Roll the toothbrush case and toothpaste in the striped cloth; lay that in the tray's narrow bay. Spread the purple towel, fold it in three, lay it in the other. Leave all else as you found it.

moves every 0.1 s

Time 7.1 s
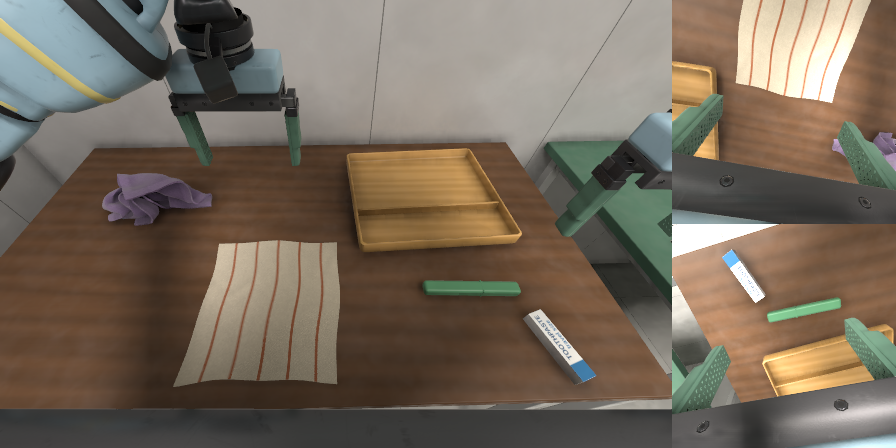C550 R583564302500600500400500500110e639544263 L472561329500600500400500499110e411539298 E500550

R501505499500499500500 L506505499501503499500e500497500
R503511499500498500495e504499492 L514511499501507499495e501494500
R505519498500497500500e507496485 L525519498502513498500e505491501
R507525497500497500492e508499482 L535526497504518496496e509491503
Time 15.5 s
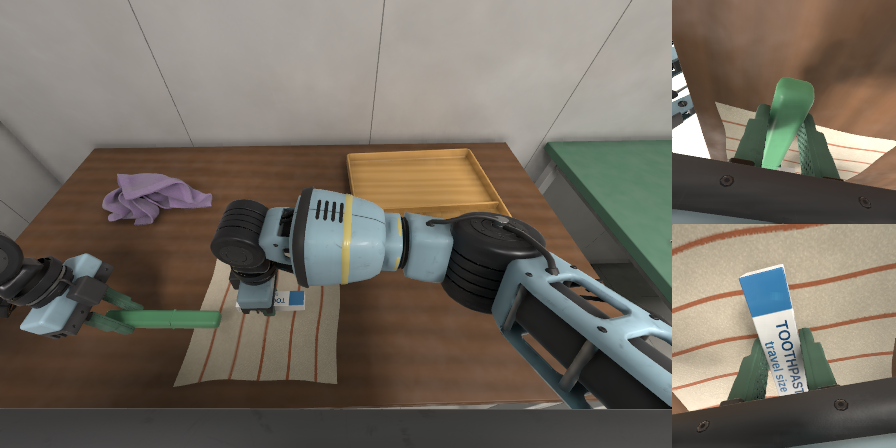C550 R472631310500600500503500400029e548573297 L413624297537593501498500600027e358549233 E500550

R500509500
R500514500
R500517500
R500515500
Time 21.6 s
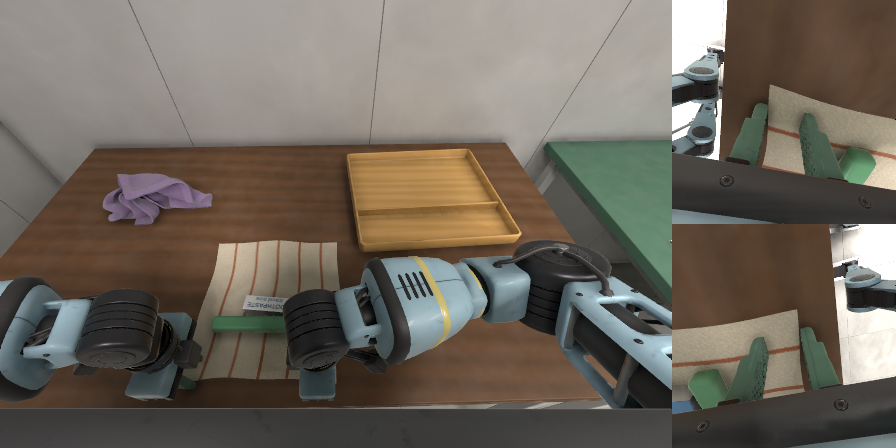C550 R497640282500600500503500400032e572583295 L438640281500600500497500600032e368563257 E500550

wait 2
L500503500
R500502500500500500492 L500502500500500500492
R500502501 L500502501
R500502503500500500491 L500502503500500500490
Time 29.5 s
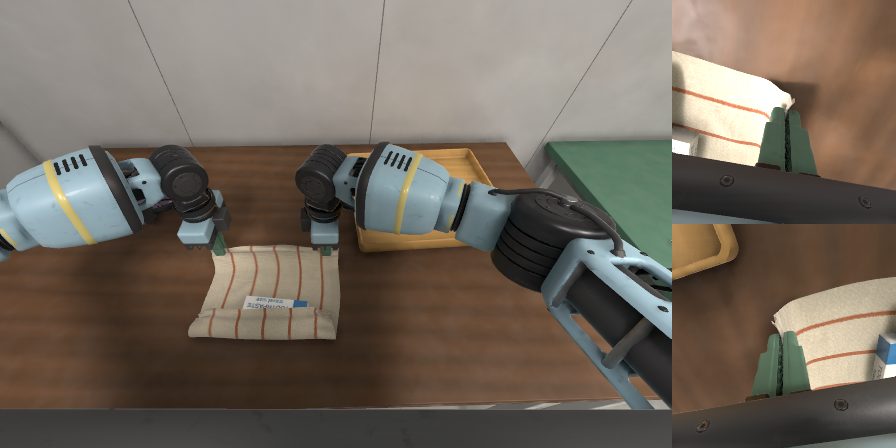C550 R498629339500600500502500400002e564568301 L439629338500600500498500600002e387561282 E500550

R501463466 L499463465501499500500
R501470460502500500500e519489502 L500470459502499500500e477484481
R501477455503500499500e516492501 L500477455503500500500
R502487451503500499500e513499499 L500486452503500500500
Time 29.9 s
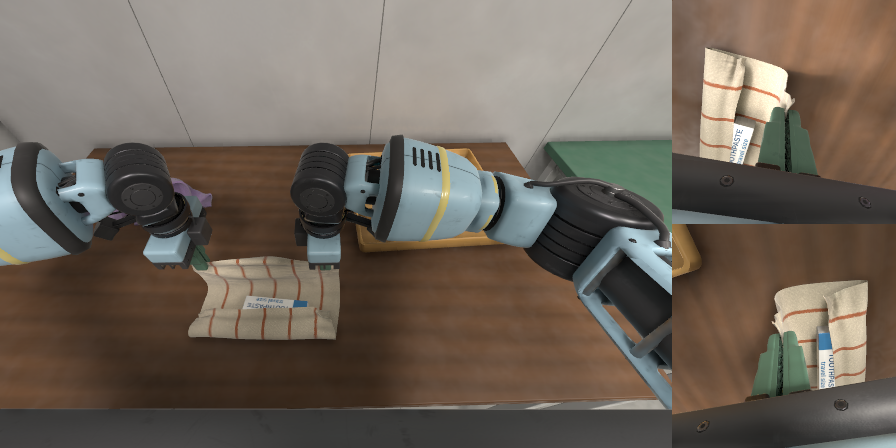C550 R498616322500600504503504400002e573564302 L439615321500600504497496600002e377554273 E500550

R502496450504500500500e509504498 L500495450504500500500
R501507451504500500500e505509497 L500507451505500500500
R501518455505500500500 L500517454505500500500
R501528462506500500500 L500527462506500500500
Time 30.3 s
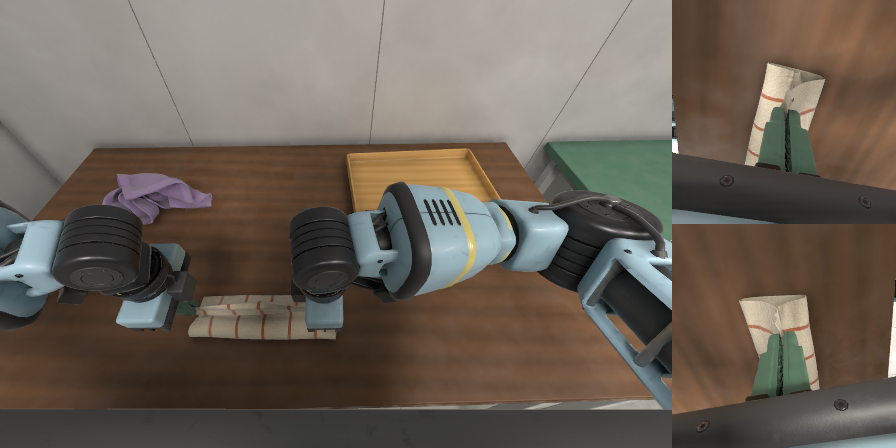C550 R499618302499599512503512401002e575567301 L440617300500599512497488599002e370555263 E500550

R500533470506500500500 L500534470506500500500
R500535479505500500500 L500536479505500500500
R500532487503500500522 L500533486504500500522
R500523493 L500524493
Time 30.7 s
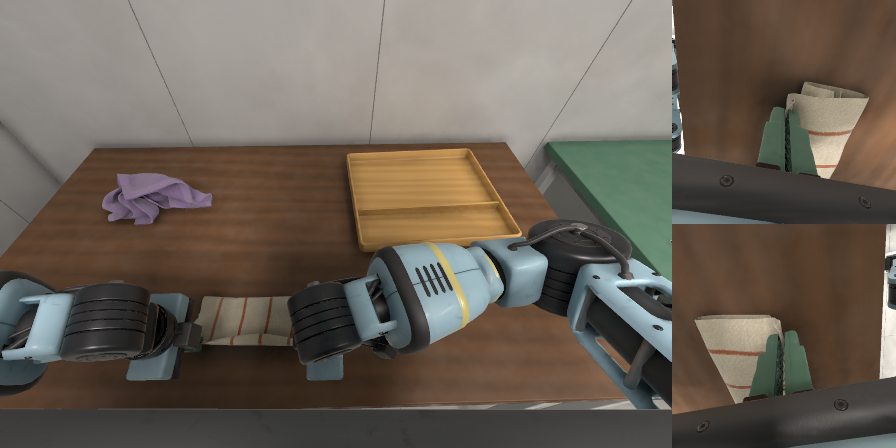C550 R499634291499598520503520402011e574576298 L440633289500598520497480598009e368562257 E500550

R500514497501500500500 L500514497
L500507499
R500502500
hold
hold
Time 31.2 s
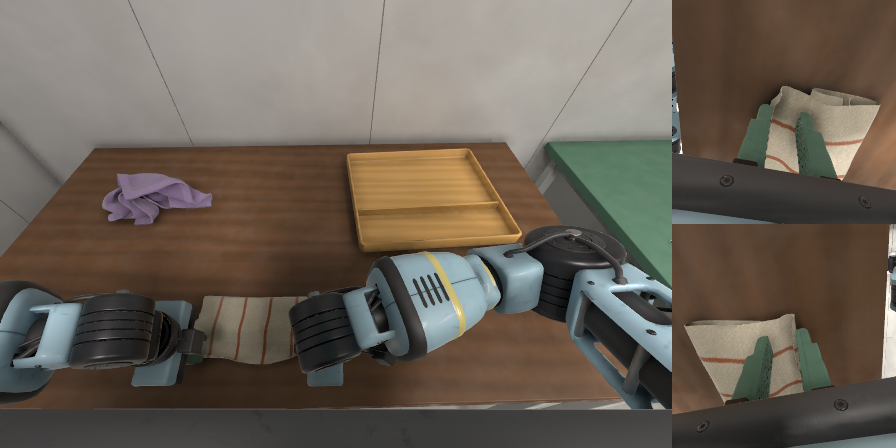C550 R499636291499598521503521402024e574578297 L440635289500598520498480598024e368564257 E500550

hold
hold
R499494499495500500500 L499493499496500500500
R498487499491500500517 L497487499492500500500
R491481504489500500500 L491481506489500500500
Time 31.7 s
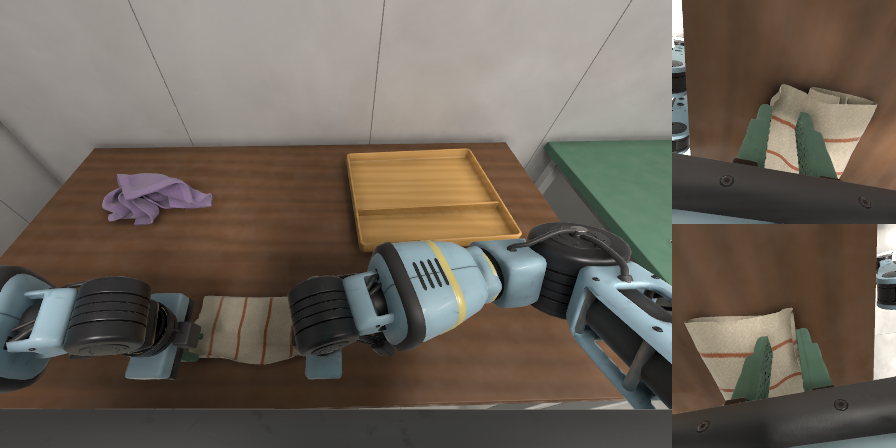C550 R499632291499599512503512401032e574577297 L439632289500599512497488599024e368562257 E500550

R481479511488500499540 L483479514488500501500
R470482520492500499533 L473481525492500500500
R463489527496500500540 L466485533497500500506
R462493527498500500528e463489503 L463487536e494486492
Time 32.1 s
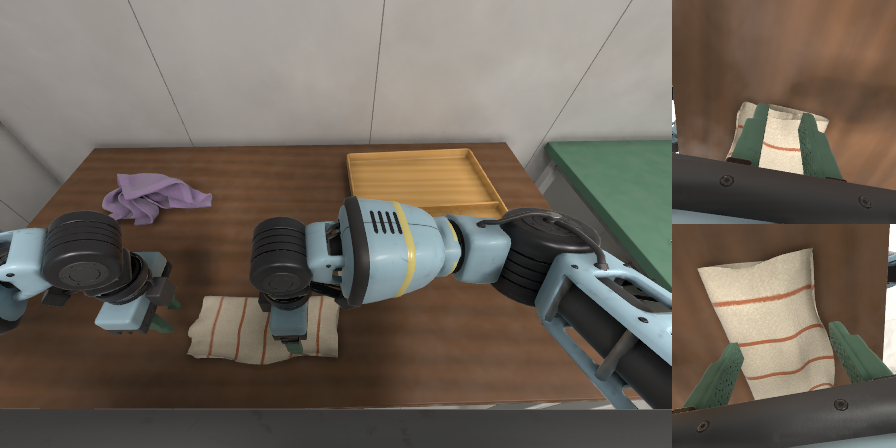C550 R485626300500600501503501400089e563573300 L426623301500600502497498600030e366555255 E500550

R464497522499500500500e464490501 L463488537500500500524e496488496
R469503513 L464489537
R474507506500500500500 L467491534500500501516
R481507502 L475493525
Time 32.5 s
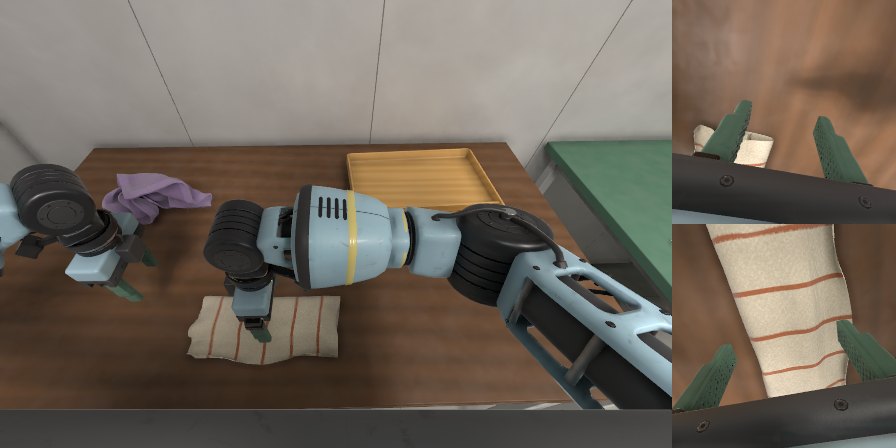C550 R472627305501600500503500400096e549571298 L411619315500600502497498600060e365551254 E500550

R488505500 L484495515
R495502499500500501500 L492497507
R499501500
hold
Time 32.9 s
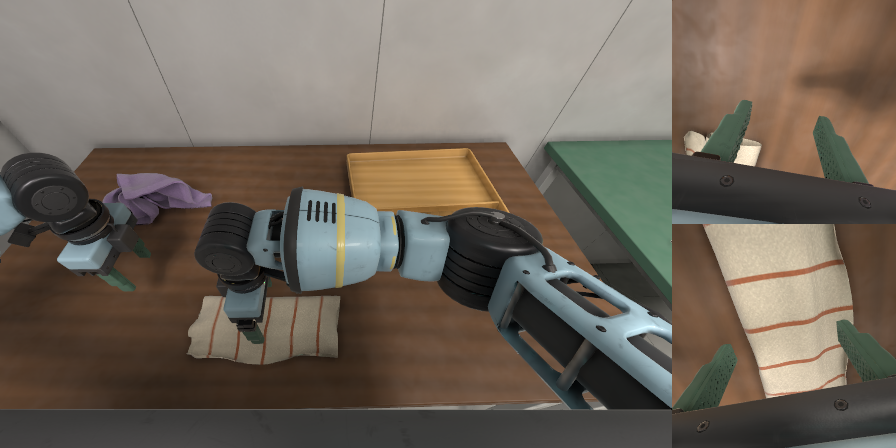C550 R470628305500600500503500400096e546571298 L408618318500600502497498600060e365551255 E500550

hold
R500505501500500500495 L500501500
R500511501500500500491
R500515501
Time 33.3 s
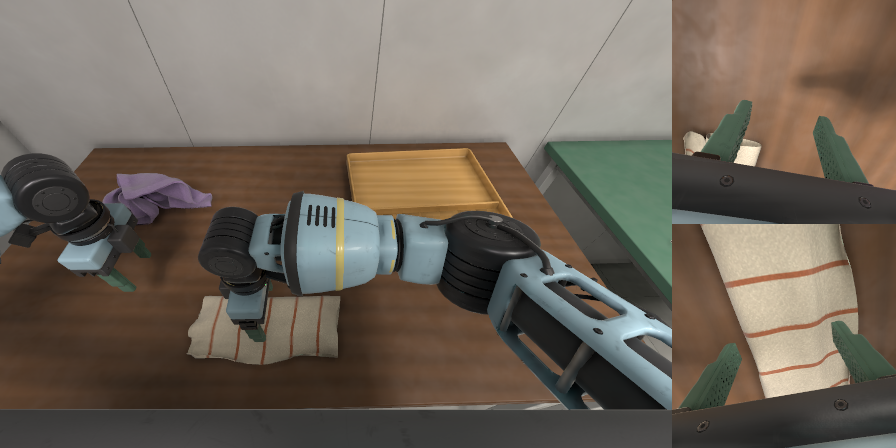C550 R470631305500600500503500400087e546572297 L408618318500600502497498600060e365551255 E500550

R500516501
R500517500
R500515500
R500512500
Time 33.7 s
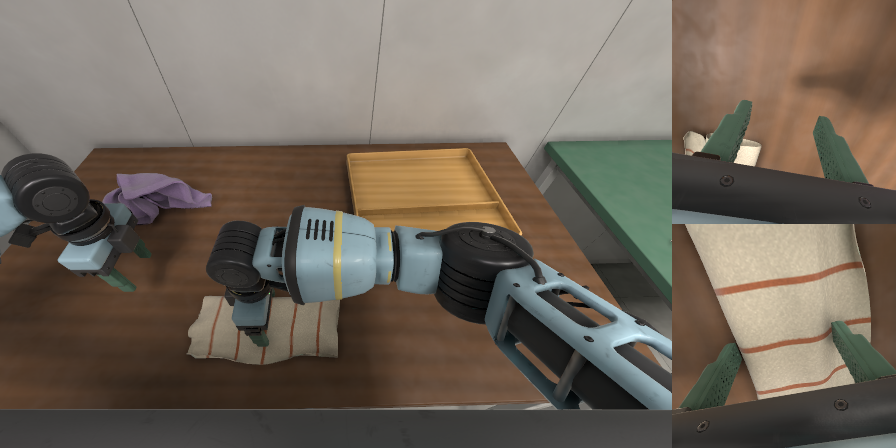C550 R470637305500600500503500400087e546576296 L408618318500600502497498600060e365551255 E500550

R500508500
R500504500500500500497
hold
hold
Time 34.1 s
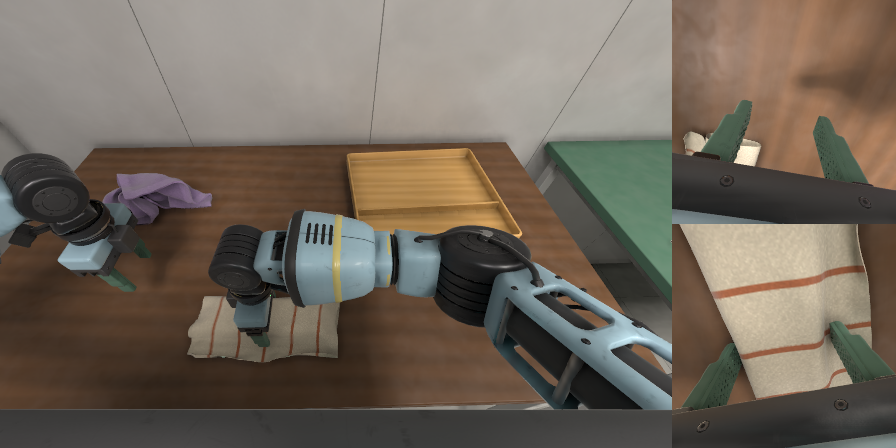C550 R470639305500600500503500400084e545577295 L408618318500600502497498600060e365551255 E500550

R500500500500500500490
R500500500500500500490
R500500500500500500492
hold
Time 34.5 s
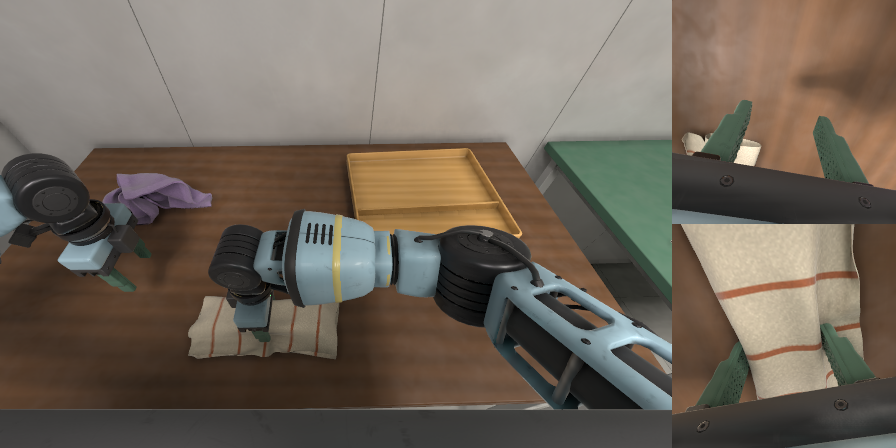C550 R470639305500600500503500400066e545577295 L408618318500600502497498600060e365551255 E500550

hold
hold
R500500500500500500490
hold
hold
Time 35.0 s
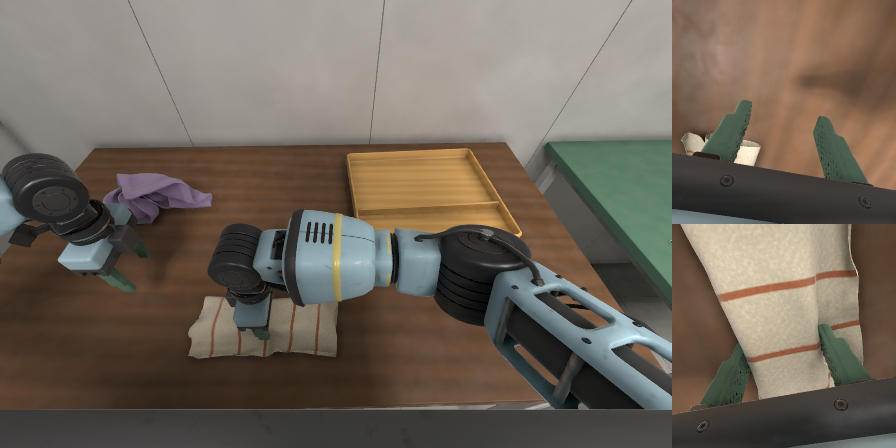C550 R470639306500600500503500400062e545576295 L408618318500600502497498600060e365551255 E500550

hold
hold
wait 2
R502497500 L500499501502500499500
R504491502 L500500501504500499500
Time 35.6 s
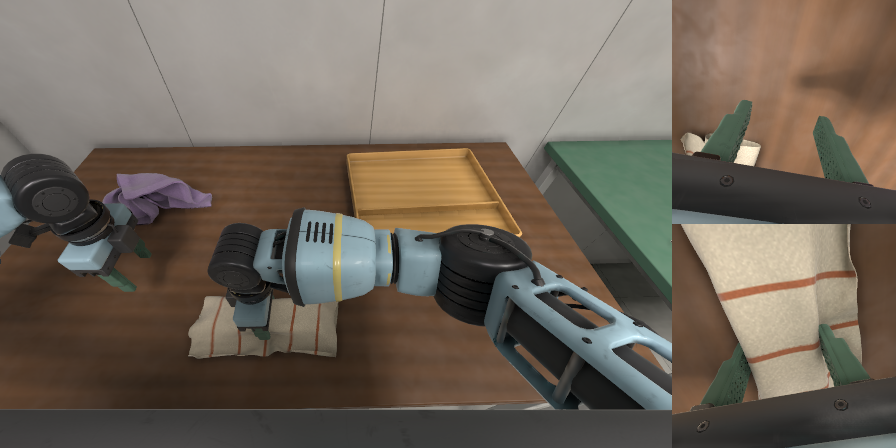C550 R470638306500600500503500400061e546576295 L408618318500600503497497600060e365551254 E500550

R507481505 L500500500507501500500
R513474508 L500500500509502500500
R521472514500499500500e520482510 L500499500510502499500
R529474519 L500500499511501499500
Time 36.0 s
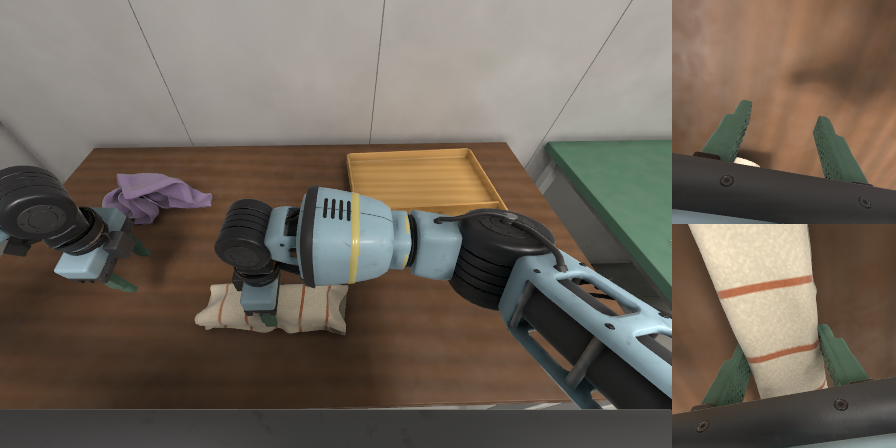C550 R476628309500600500503500400060e552571299 L408618318501599516499484599060e363551249 E500550

R535477523500499500500 L502500500512501499500
R538480526 L505500501511502499500
R540481527 L512499505511502499500
R540484527500499499500 L521498509512502499497
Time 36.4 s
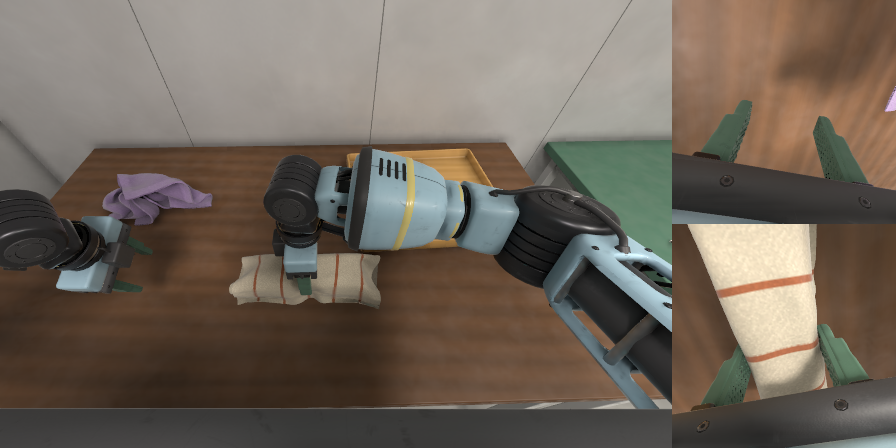C550 R492619321499600500504500400060e566566302 L411618319502594533501467594060e361551244 E500550

R541489528 L530497511512502499500
R541493529 L535496513511502499497
R542497529500499500500 L537496515511502499500
R543499529e528493497 L538496515512501499500e512509524
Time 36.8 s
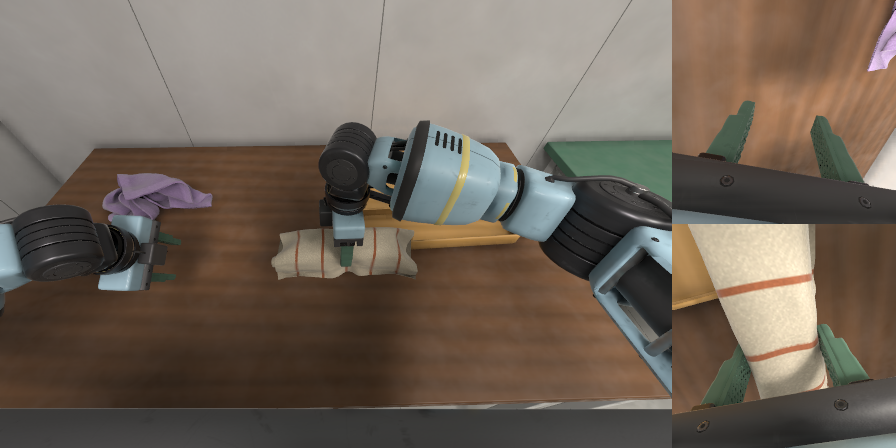C550 R510615333500600500506500400060e580563302 L425616325504587548504451587055e364554251 E500550

R543500529e526492497 L537496514512501499500
R543499529 L537495514512502499496
R543500529500499499500 L537496514511502498500
R542499529 L538495514512502498500
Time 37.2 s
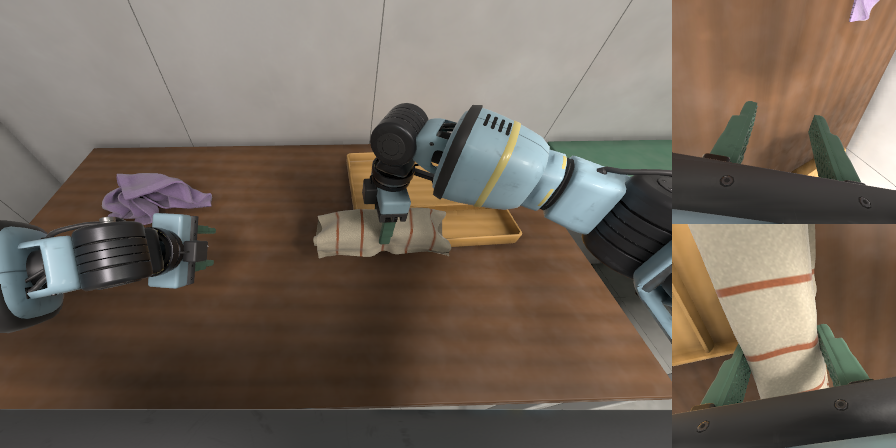C550 R529615346500600499507499400060e590560300 L441614332507577563505437577051e370560262 E500550

R542500529 L537496513512501499500
R543500529 L537495514512501499496e523514524
R542503529501499500500 L537495514512502499500
R541507528 L537495514511502499500
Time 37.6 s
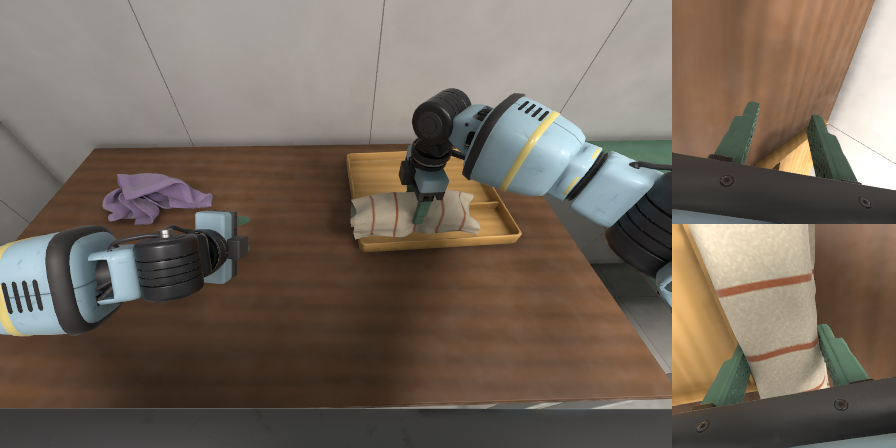C550 R547616359500600500508500400060e595559299 L457612339509564576506423564047e380567273 E500550

R539513526 L535497512511501499500
R535514524 L532495511511501499497
R526512518500499499500 L524497508508501500500
R516507511 L516498505505501500500
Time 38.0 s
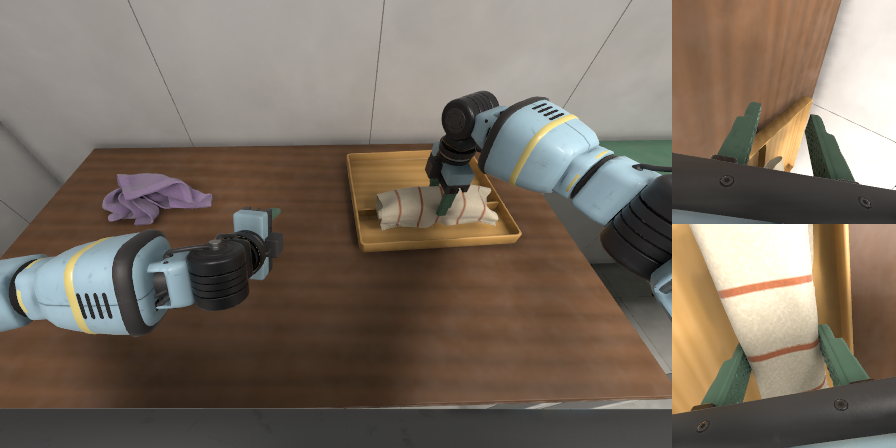C550 R562621368500600499508499400060e593560299 L470611343511553584506415553044e391574280 E500550

R507503505 L507499503
hold
L500500500
hold
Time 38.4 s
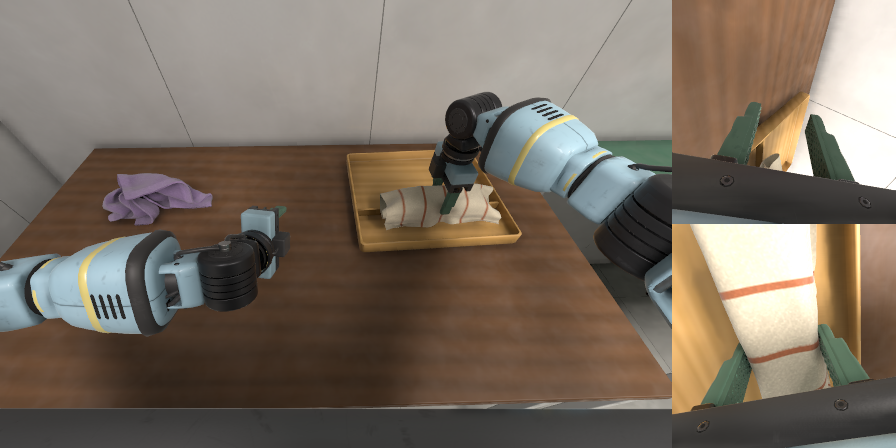C550 R564622370500600500509500400060e592560299 L473611345511551585507414550044e392575281 E500550

hold
hold
R499501500
R498507501
R497514501
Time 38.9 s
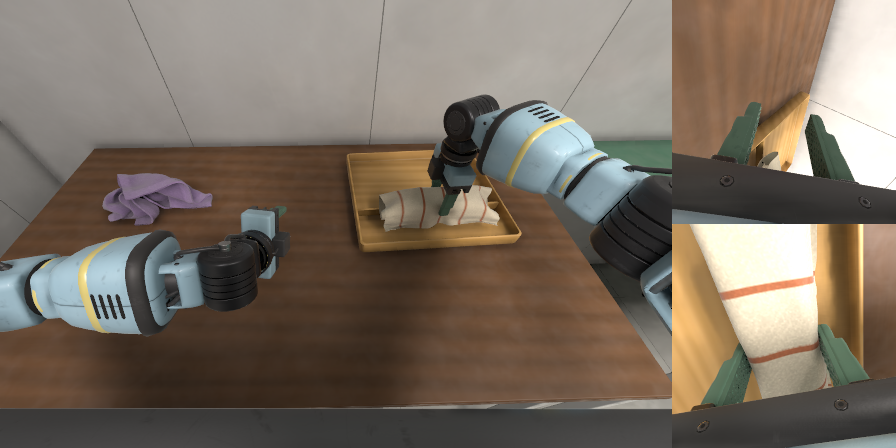C550 R564624370500600499509499400060e591561299 L473611345511551585507414550044e392575281 E500550

R497519498 L500500500
R497520493
R500517488e513507494
R501512484500501501500e518504493 Le499497502
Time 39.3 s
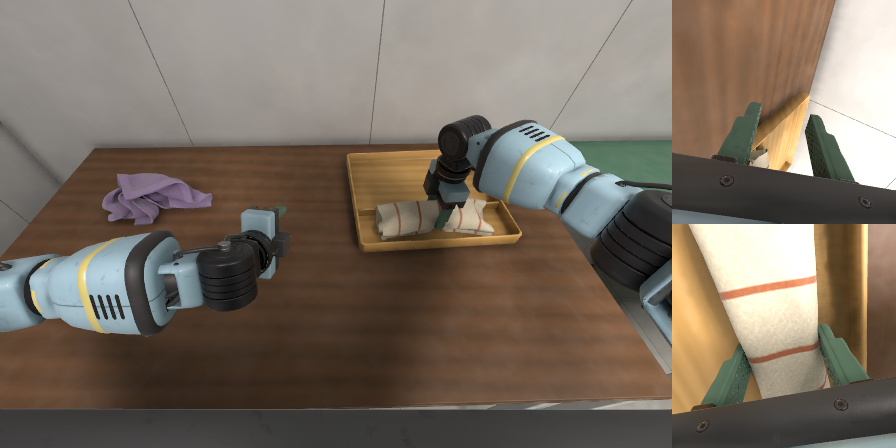C550 R563631367501600500509500400060e593565298 L473610344512551585507414550044e392575280 E500550

R501510487
R500510491
R500510493
R500506495500499500510
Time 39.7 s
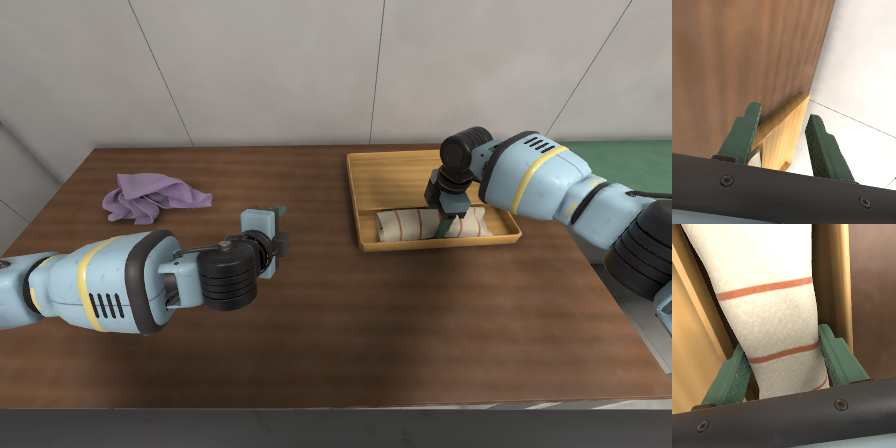C550 R563635363500600500508500400060e597566296 L473610344511551585507414550044e392574281 E500550

R501506496500500500509
hold
hold
hold
hold
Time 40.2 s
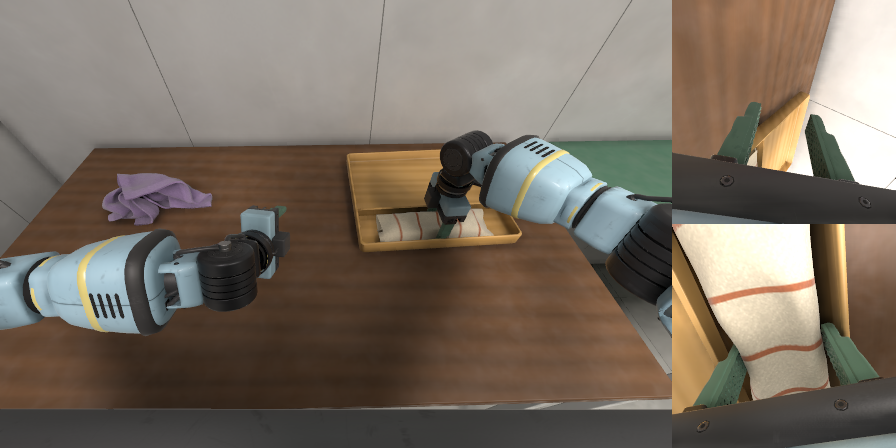C550 R564636362500600500508500400069e598567295 L473610344511551585507414550044e392574281 E500550

hold
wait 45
R500495500
R500488500
R499478501500501500500
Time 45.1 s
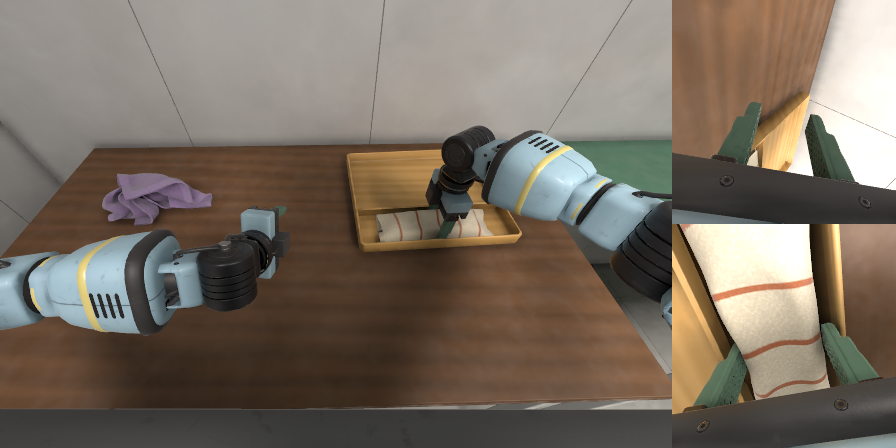C550 R564633362500600500508500400069e599566295 L473610344511551585507414550044e392574281 E500550

R498471502500503500496
R495468503499510500500
R491468504499518501493
R485471505498525502500
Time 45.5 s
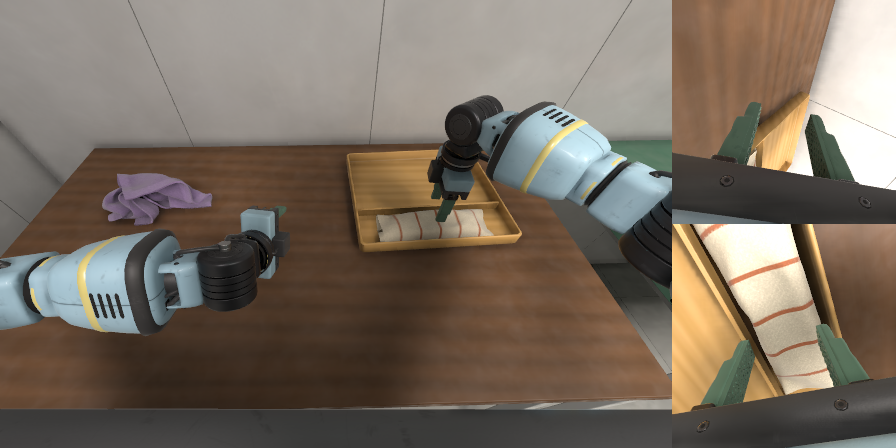C550 R561621363499600499493499400060e599561297 L473610344511551585507414550044e392574281 E500550

R481475505498530502500
R475485504498532501500e483492508
R470494503498532501500
R466500501498532502500
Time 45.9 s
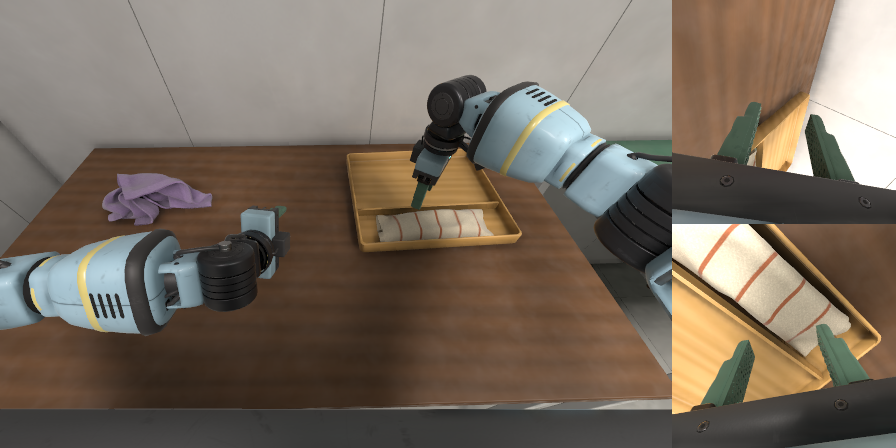C550 R551613365496600497449496414060e591558300 L473610344511551585507414550044e392574281 E500550

R465503501498532502500
R464504501499531502500
R464504501499532502500
R464504501498532502500
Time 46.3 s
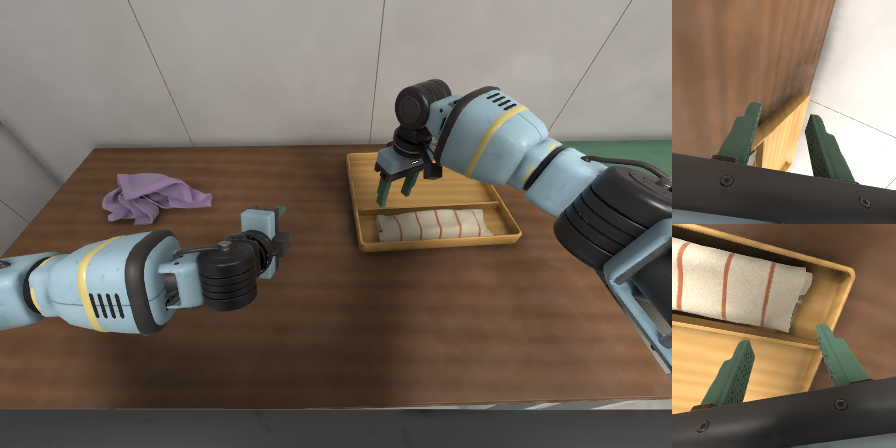C550 R533615365492600498412492454060e581560302 L473610344511551585507414550044e392574281 E500550

R465504501498532502500e476500504
R466503501498531502500
R469502501499528502500
R476502501499521501500
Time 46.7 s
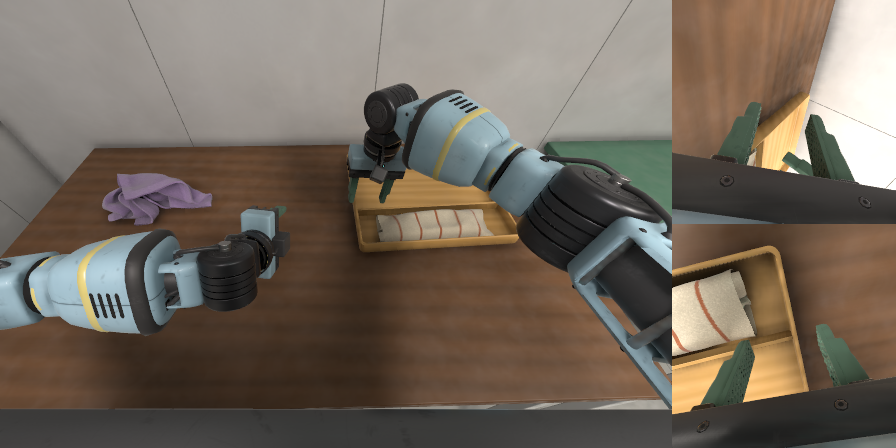C550 R520616366489599500401489492060e571561303 L473610344511551585507414550044e392574281 E500550

R485502501499514501500
R493501501500507501500
hold
hold
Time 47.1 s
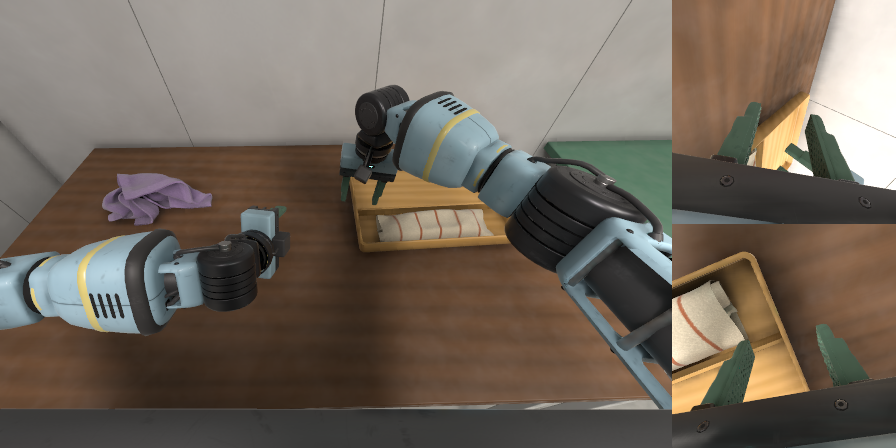C550 R516617366488599501401488505060e567561303 L473610344511551585507414550044e392574281 E500550

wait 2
B500501501
B502504502
B504509505
B506514508
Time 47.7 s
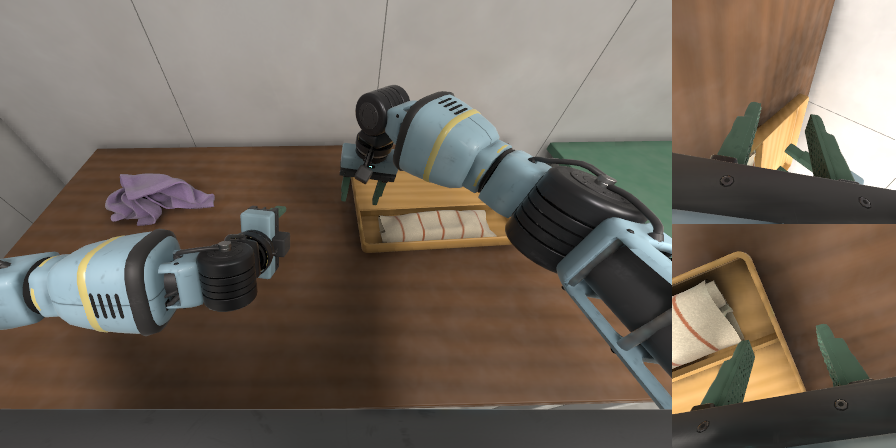C550 R516617366488599501401488505060e566561304 L473610344511551585507414550044e391574281 E500550

B507519510
B509523512
B511526514
R499500500 B512529516
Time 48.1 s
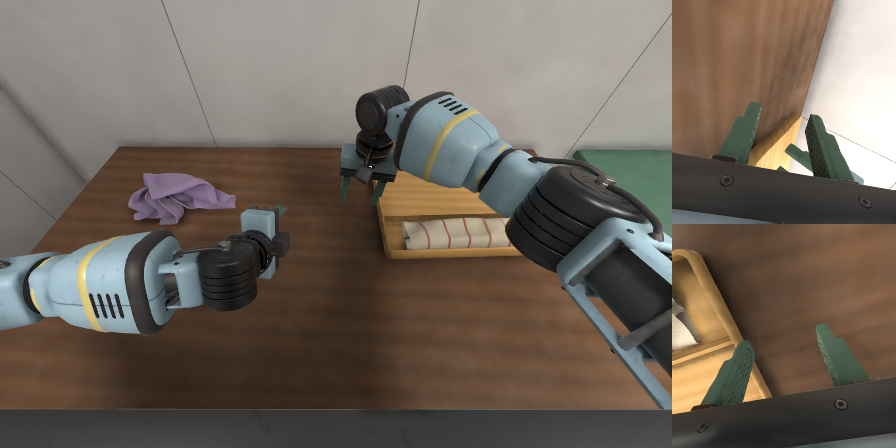C550 R516617366488599501401488505060e567561303 L473610344511551585507414550044e392574281 E500550

B513532517
B514534519
B514536520
B514537520
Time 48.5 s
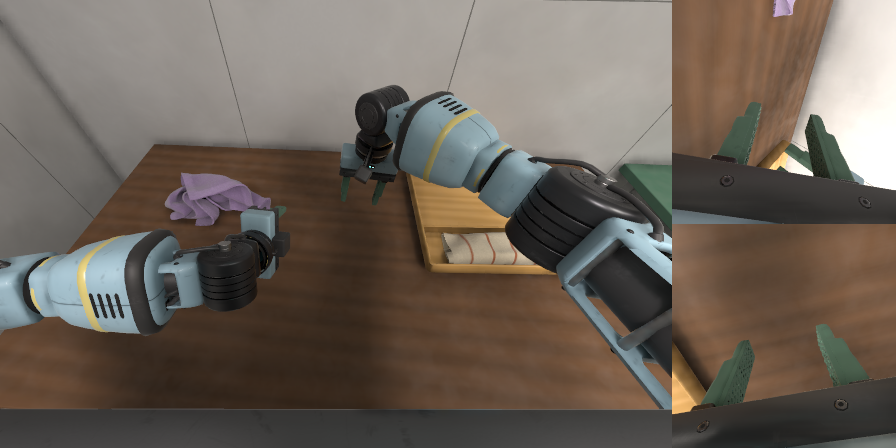C550 R516617366488599500401488505060e567561303 L473610344511551585507414550044e392574281 E500550

B515537520
B515537520
B514536520
B513534519
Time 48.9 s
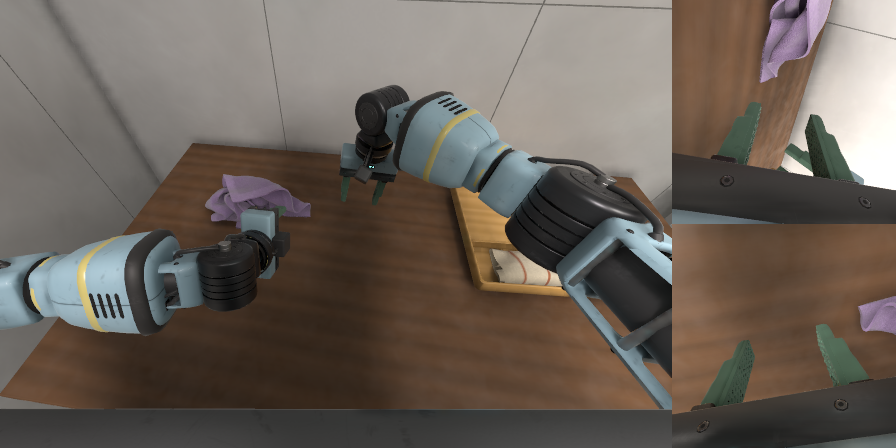C550 R516617366488599500401488505060e567561303 L473610344512551585507414550044e392574281 E500550

B513532518
B512530516
B511527514
B509523512
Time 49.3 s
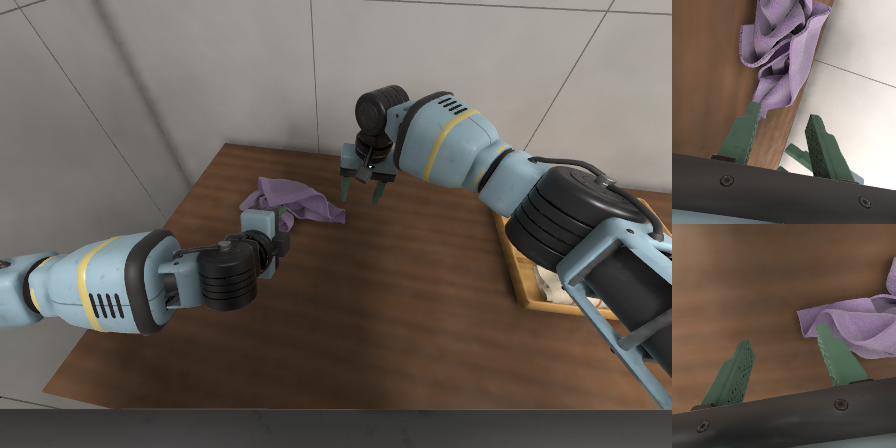C550 R516617366488599500401488505060e568561303 L473610344512551585507414550044e392574281 E500550

B508519510
B506514508
B504510506
hold
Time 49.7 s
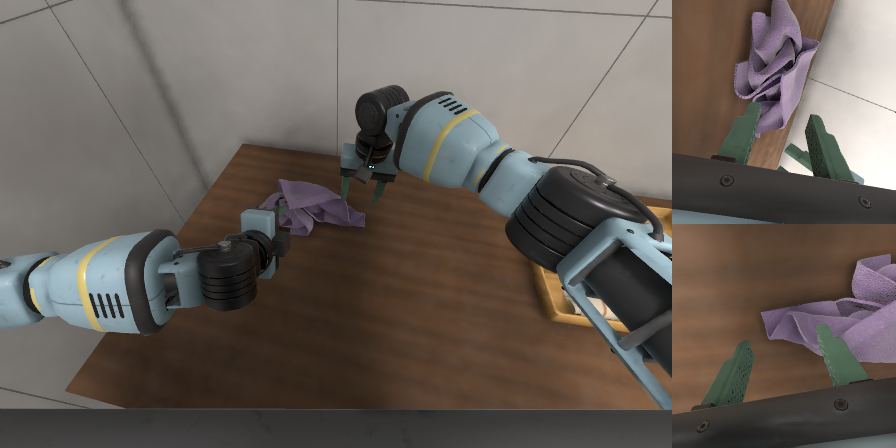C550 R516617366488599500401488505060e567561303 L473610344512551585507414550044e392574281 E500550

hold
hold
hold
hold
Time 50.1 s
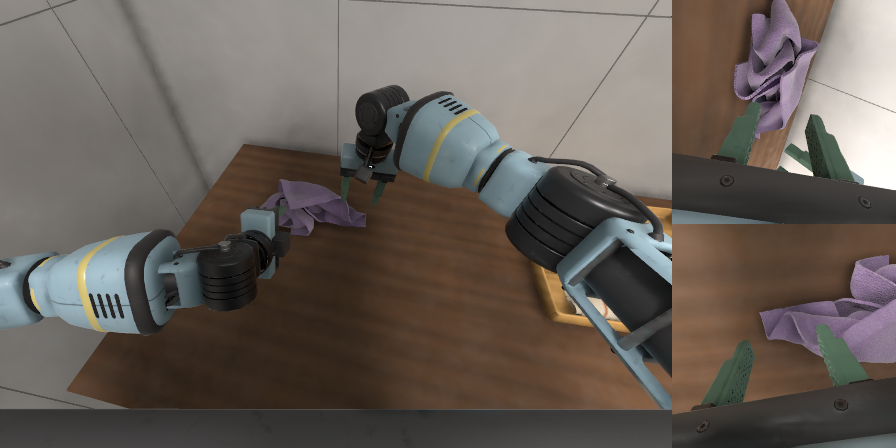C550 R516617366488599501401488505060e567561303 L473610344511551585507414550044e392574281 E500550

hold
R501504500 L501503503500499500500
R503509500500500500497 L502507506500497500496
R506517501 L504513512500494500500
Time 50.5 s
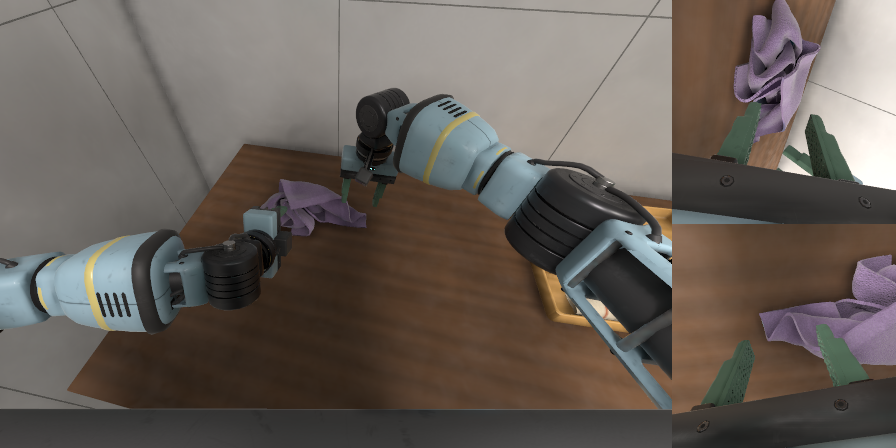C550 R517619366488599500401488505057e567562303 L473612346510551586506414550040e394575282 E500550

R507523502 L505516516500492500497
R507526502 L506518518501492500500
R507525502 L505518517501492500500
R505519502500500499500 L503514513500494500500
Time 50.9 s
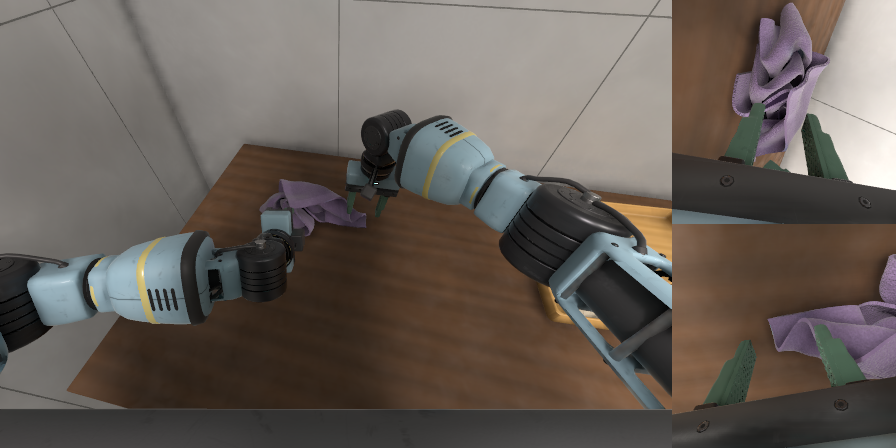C550 R520629367488599500401488505057e567567302 L475619353499550587500413550037e403580285 E500550

R503512501 L502509508500496500500
R501505500 L501505503
hold
hold
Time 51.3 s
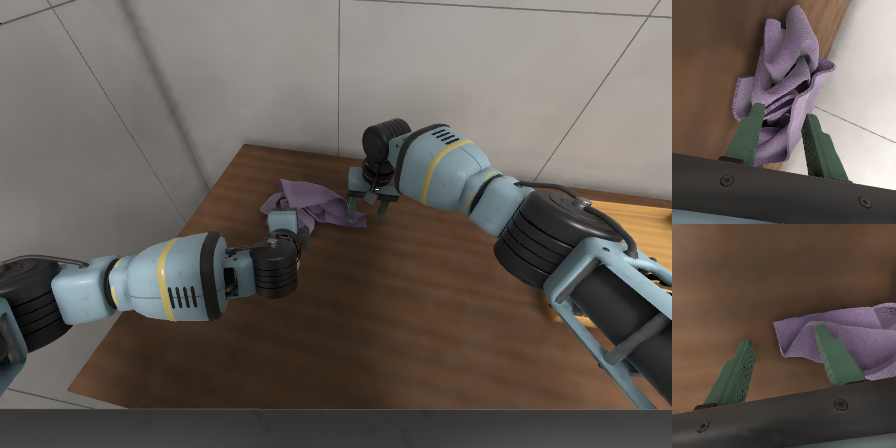C550 R521632367489599500401489505057e566568301 L476622355496550587498413550037e406582285 E500550

R500500500
R500501500500500500491 L500500501500500500496
R498503500 L500499505
R497506500500501500482 L500499510500499500500
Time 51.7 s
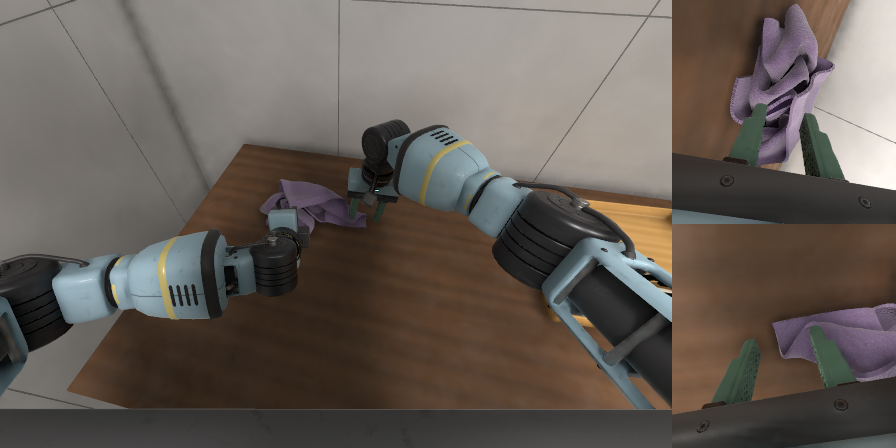C550 R520633367489599500401489505041e565568301 L476622357496550587498413550033e406582285 E500550

R496510500 L499499516
R496512500500501500500 L499500521500499500500e507494506
R497510500 L499501523e507494507
R498507500 L499502522
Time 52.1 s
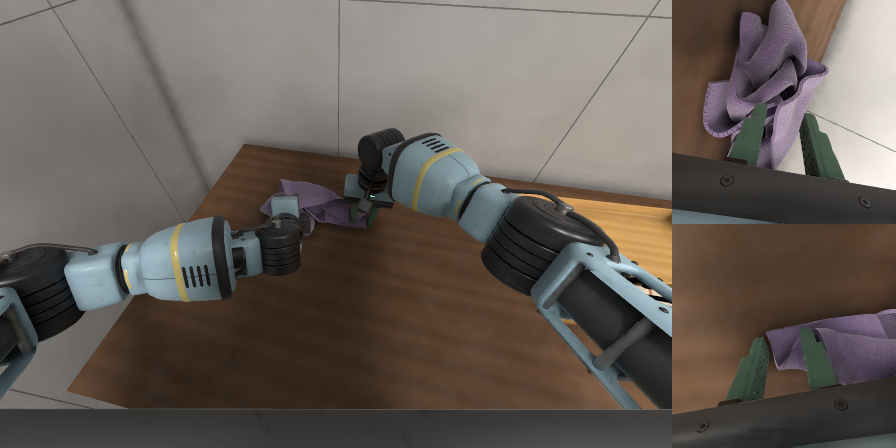C550 R519638367489599500401489506031e562570301 L475622366495550587497413550033e409580288 E500550

R500506500 L499504521
R500503501 L499504520500500500467
R500504500 L500504514
L500503509
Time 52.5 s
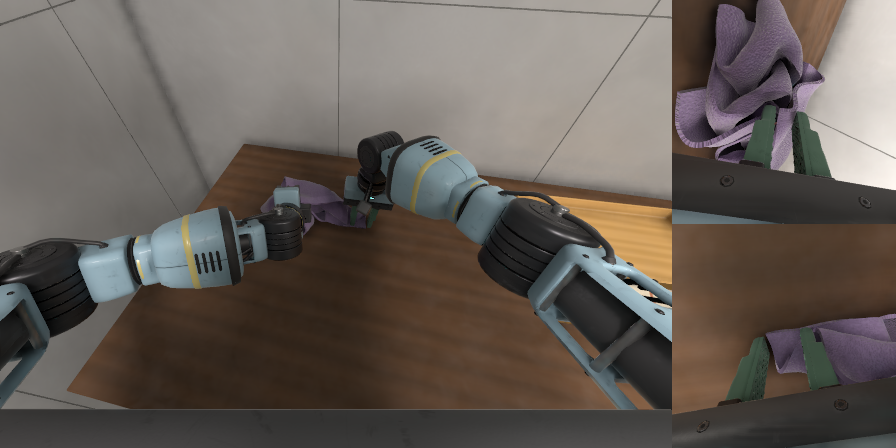C550 R519639367489599501401489506031e561570301 L475623373495550587497413550013e412580289 E500550

R500503500
L500501502
hold
L500500500
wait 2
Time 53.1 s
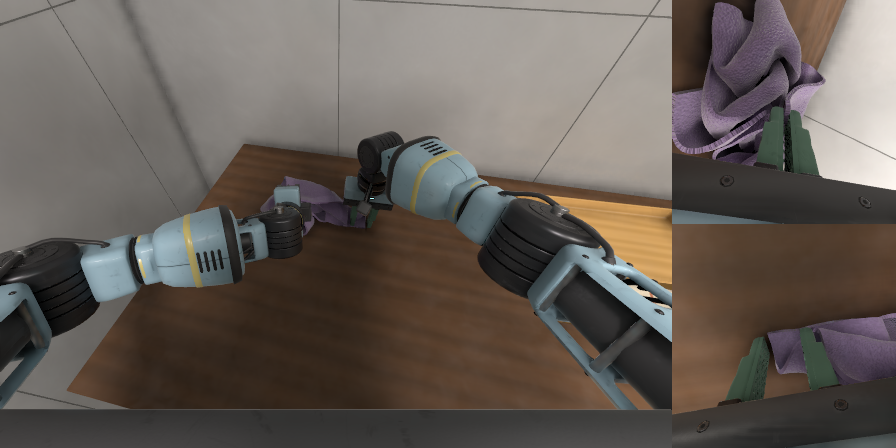C550 R519639367489599501401489506031e561570301 L475624374495550587497413550004e412580290 E500550

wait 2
R500503500
R500503500500500500492
R498503500
R497504500500501500490
R498504500500501499492
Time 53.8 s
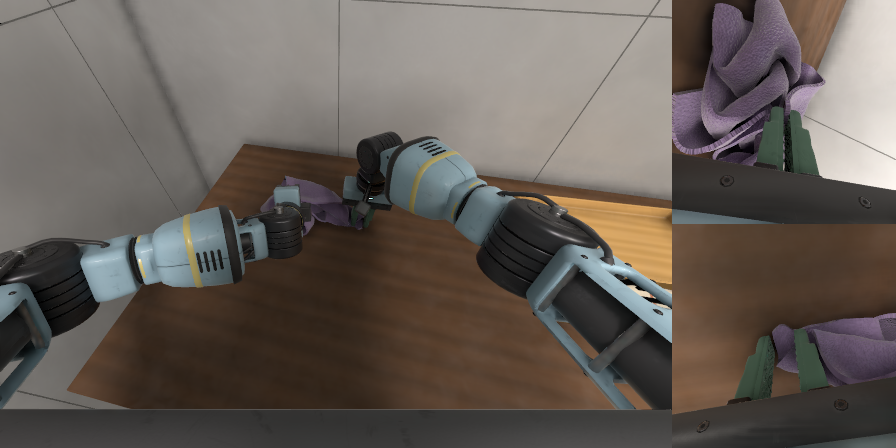C550 R518639367488599501401488506017e561570301 L475624374495550587497413550004e412580290 E500550

R498503500500500499490
R498504500499500499492
R498504500499500500494
R498504499
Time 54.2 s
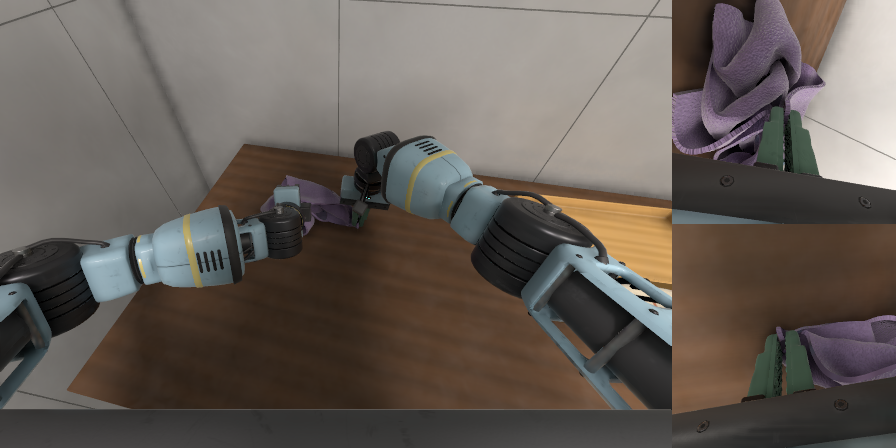C550 R517639367488599501401488506006e559570301 L475624374495550587497413550004e412580290 E500550

R499504499
hold
R499503499
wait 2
R499499500 L500496501
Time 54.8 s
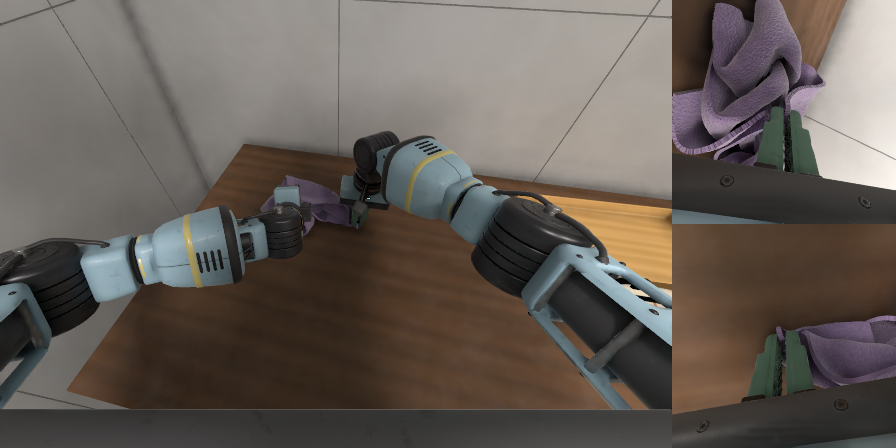C550 R516639367488599501401488506006e559570300 L475624374495550587497413550004e412580290 E500550

R499493500 L500490501
R500481499500499499490 L499483501
R502469499501498498500 L498477500
R504459499502496498500 L497474500499501500500e493484504
